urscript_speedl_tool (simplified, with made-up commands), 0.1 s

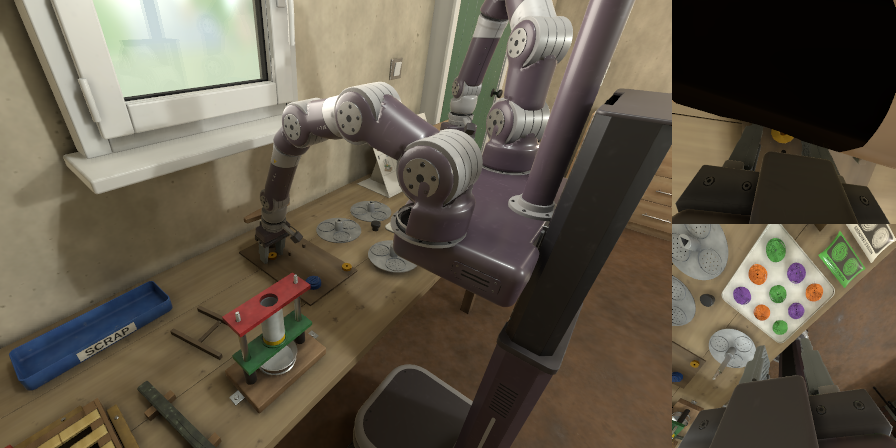R 371 393 997, 0 100 -1, 98 0 19, 42. L -195 640 831, -15 98 15, 69 0 73, 50. Base. Camera 666, 1 53 85, 100 -1 0

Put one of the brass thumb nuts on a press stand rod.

right: speedl(in_tool([0.000, 0.000, 0.000, 0.00, 0.00, 0.00]), a=5)
right: rq_move(140)
left: speedl(in_tool([0.001, 0.003, -0.002, 0.00, 0.00, 0.00]), a=5)
left: rq_move(226)
set_base([0.000, 0.000, 0.00])
